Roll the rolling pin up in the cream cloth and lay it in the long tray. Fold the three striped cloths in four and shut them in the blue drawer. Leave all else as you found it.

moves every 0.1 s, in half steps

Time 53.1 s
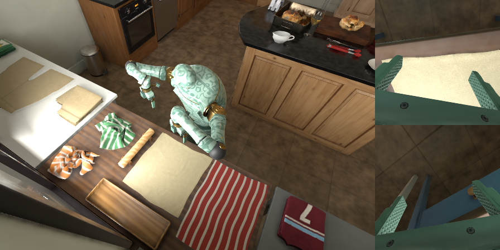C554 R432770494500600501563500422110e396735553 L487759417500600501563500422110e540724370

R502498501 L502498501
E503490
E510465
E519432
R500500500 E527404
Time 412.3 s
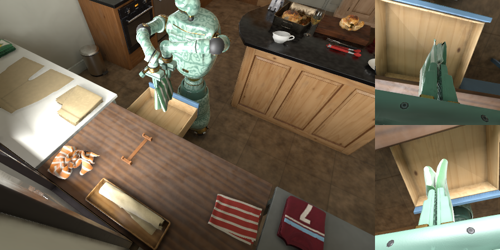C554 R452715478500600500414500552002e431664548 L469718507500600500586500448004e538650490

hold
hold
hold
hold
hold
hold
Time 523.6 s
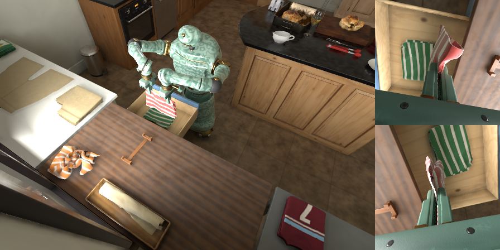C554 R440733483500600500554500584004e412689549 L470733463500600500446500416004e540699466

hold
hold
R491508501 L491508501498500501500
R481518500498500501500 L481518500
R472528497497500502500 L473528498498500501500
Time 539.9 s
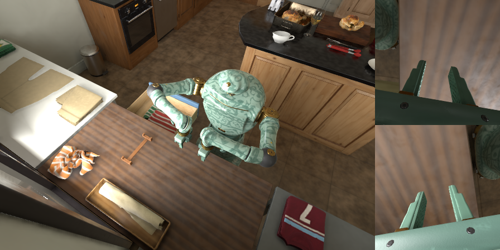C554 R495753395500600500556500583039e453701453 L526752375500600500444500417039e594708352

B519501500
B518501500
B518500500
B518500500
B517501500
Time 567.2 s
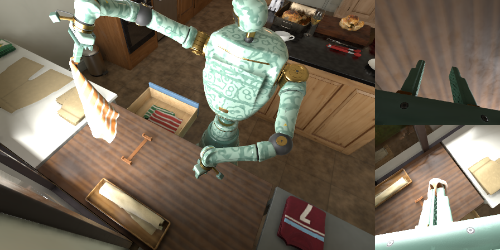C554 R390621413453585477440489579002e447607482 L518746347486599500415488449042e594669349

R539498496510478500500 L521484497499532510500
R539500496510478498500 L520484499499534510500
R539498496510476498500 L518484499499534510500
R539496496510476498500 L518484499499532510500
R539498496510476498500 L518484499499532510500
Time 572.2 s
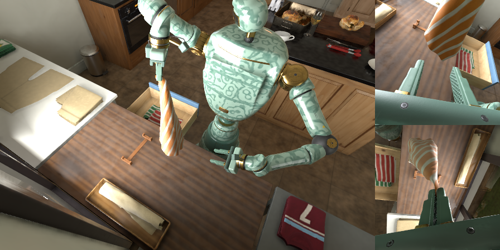C554 R474624391491599486498485401002e461592466 L530709356420542543541485590045e644673352

R535502485506466503500 L499482510487522520500
R532502487506468503500 L499484510487520520500
R526502492506476501500 L499488508491516517500
R517502494504484501500 L501492504494510511500
R509500497502492500500 L500494502497504506500
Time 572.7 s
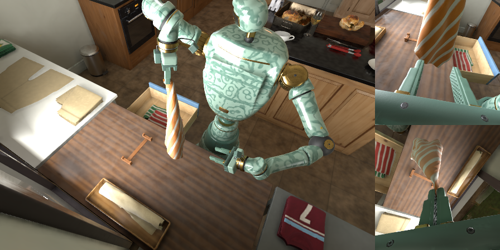C554 R480625388493599488521490403002e464591461 L530705357421534551554500584045e642676353

L500498502
hold
hold
E501500
E515513
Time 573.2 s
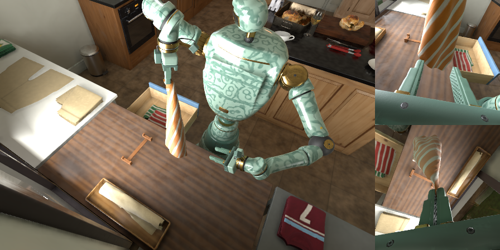C554 R481625388493599488521490403002e464590461 L530705358421534551554500584045e642677353

E541538
E571566
E590583
E588581
E564559
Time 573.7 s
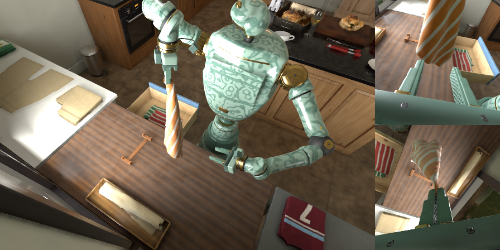C554 R480625388493599488521490403002e464590461 L530705358421534551554500584045e642677353

hold
hold
hold
hold
hold
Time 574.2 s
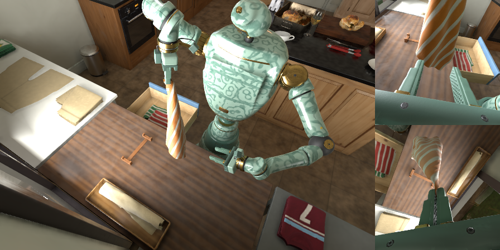C554 R480625388493599488521490403002e464590461 L530705358421534551554500584045e642677353

hold
hold
hold
hold
hold
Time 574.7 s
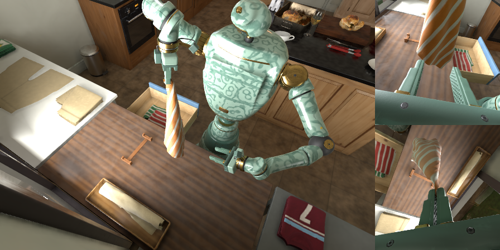C554 R480625388493599488521490403002e464590461 L530705358421534551554500584045e642677353

hold
hold
hold
hold
hold
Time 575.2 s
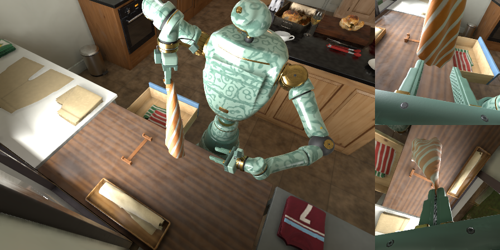C554 R480625388493599488521490403002e464590461 L530705358421534551554500584045e642677353

hold
hold
hold
hold
hold
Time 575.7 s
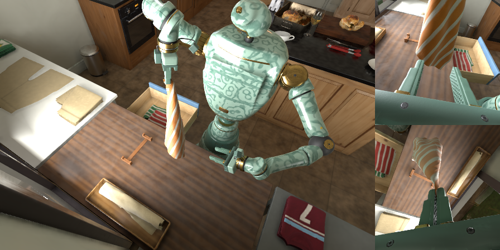C554 R480625388493599488521490403002e464590461 L530705358421534551554500584045e642677353

hold
hold
hold
hold
hold
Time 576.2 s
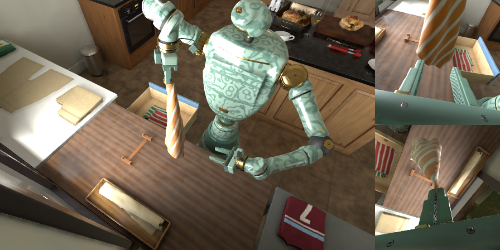C554 R480625388493599488521490403002e464590461 L530705358421534551554500584045e642677353

hold
hold
hold
hold
hold
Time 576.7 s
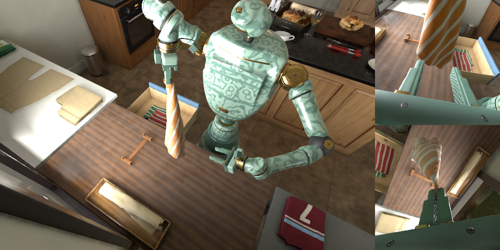C554 R480625388493599488521490403002e464590461 L530705358421534551554500584045e642677353

hold
hold
hold
hold
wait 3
Re493508495
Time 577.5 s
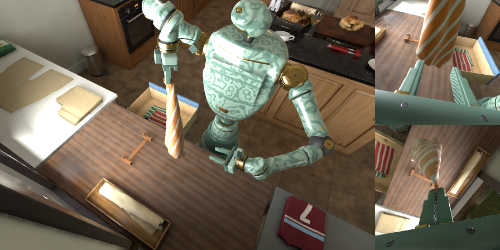C554 R480625388493599488521490403002e464590461 L530705358421534551554500584045e642677353

Re489516492
R502500501500498500500 L503498500
R511500498502490501500e495510489 L508498496500502500500
R522500496503484500500e502504487 L515496489502504501500
R530500492503478500500 L521496481502506501500
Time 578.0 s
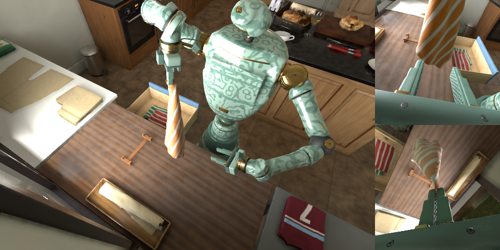C554 R483625387494599489529491405002e463593458 L532705356422534552555500583045e643676353

R536498491503474500500 L525494478502508501500
R537498492504472501500 L526492477502508501500
R537500492504472501500 L527494480502506501500
R537500492503470500500 L527494480500506503500
R537500492503470500500 L526494477500508503500
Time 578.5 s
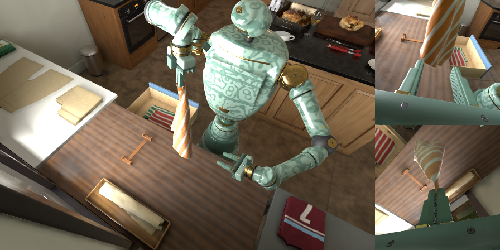C554 R493625385496600491553494415002e467592453 L539703350425532558561500579045e644674352

R537500492503470500500 L526494477502508501500
R536500491503472500500 L526494477503508502500
R536500491506472499500 L527496480503508502500
R537500492506472499500 L527494480502508501500
R539500490503472500500 L528494478502506501500
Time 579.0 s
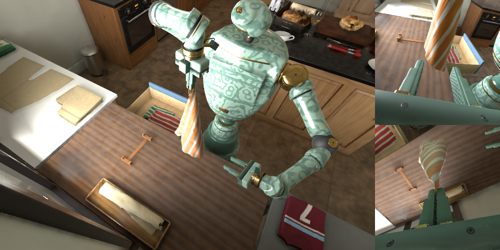C554 R502625382498600494571497430002e472591448 L545702344428529563566500575045e643673351

R537498492503472500500 L526494477502506501500
R535498492504472501500 L525494478502508501500
R536500491504472501500 L525494478502508501500
R537500492503470500500 L526494477502508501500
R537500492503470500500 L528494478502508501500
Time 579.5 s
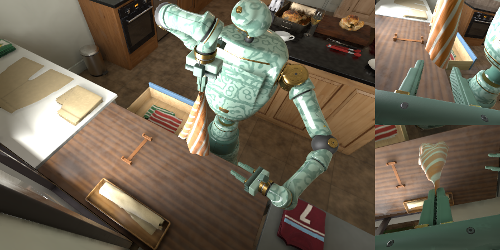C554 R512625380500600497587499451002e479590443 L552701337432527568571500571045e641671350

R536500491503472500500 L527494480502508501500
R535500492503474500500 L527494480502506501500
R527502497503480500500e528486498 L519496484502504501500
R517502500500488500500e526478508 L511496491
R509500501e514486508 L506498499500502500500
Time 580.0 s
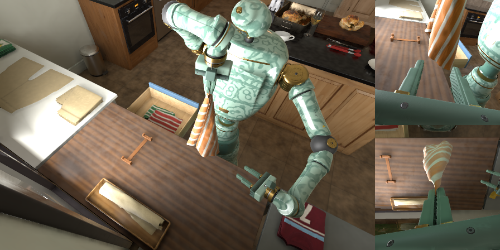C554 R520626378500600499595500470002e486587440 L558699332435526571574500567045e639670349

Re503494502 L502498501
hold
hold
hold
hold
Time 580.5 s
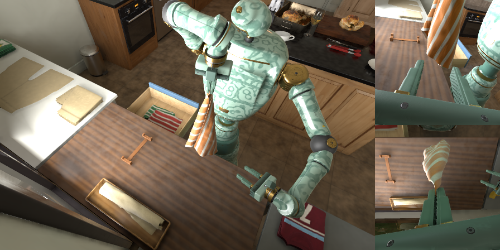C554 R520626378500600499595500470002e486587441 L558699332435526572574500567045e638669349

hold
E513503
E539509
E571517
E594523
